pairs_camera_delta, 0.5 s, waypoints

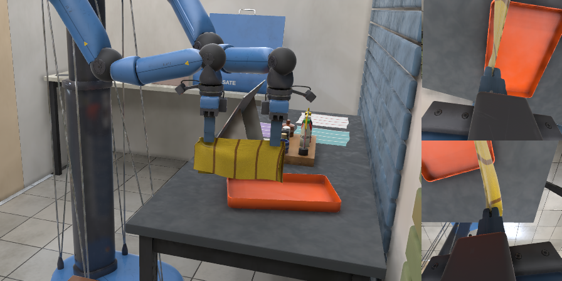R -5 -9 1270, -4 96 29, -8 29 -95, 2. L 180 2 1258, -4 95 29, 8 -29 95, 2. Base. Camera 568, 4 -96 -29

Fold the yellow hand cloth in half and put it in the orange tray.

R: position x=-1 y=-1 z=+0 rotation rx=+0.0 ry=+0.0 rz=+0.0 grip=-2 | L: position x=-1 y=-1 z=+0 rotation rx=-0.1 ry=+0.1 rz=-0.1 grip=-2 | base forward=+2 left=+1 turn_left=+0.0
